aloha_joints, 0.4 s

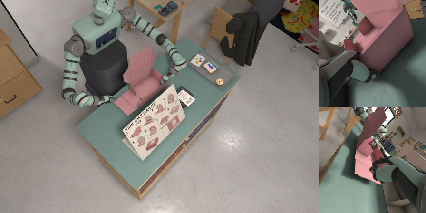R joints 41 48 17 101 134 -125 5, 510 -307 931, 8 19 -98, 36 91 21, 0, tips 27 66 80, 24 92 102, 5 34 54. L joints 71 34 -28 60 128 -107 -32, 611 117 835, -6 -15 -99, 7 99 -15, 3, tips 14 -36 103, 18 -53 104, 4 -52 103. Torso joints 153. Base. Camera 1184 -609 2239, -29 36 -89, 71 70 5
[1.239, 0.596, -0.483, 1.046, 2.231, -1.862, -0.560, 0.04, 0.014, -0.036, 0.103, 0.018, -0.053, 0.104, 0.004, -0.052, 0.103, 0.720, 0.843, 0.289, 1.755, 2.342, -2.187, 0.094, 0.00, 0.027, 0.066, 0.080, 0.024, 0.092, 0.102, 0.005, 0.034, 0.054, 0.153, 0.000, 0.000, 0.000]

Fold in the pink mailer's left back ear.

[1.319, 0.546, -0.500, 0.876, 2.329, -2.018, -0.669, 0.00, 0.010, -0.059, 0.091, 0.017, -0.037, 0.097, 0.004, -0.047, 0.100, 0.720, 0.843, 0.289, 1.756, 2.343, -2.187, 0.095, 0.00, 0.027, 0.066, 0.080, 0.024, 0.093, 0.102, 0.004, 0.034, 0.055, 0.153, 0.000, 0.000, 0.000]
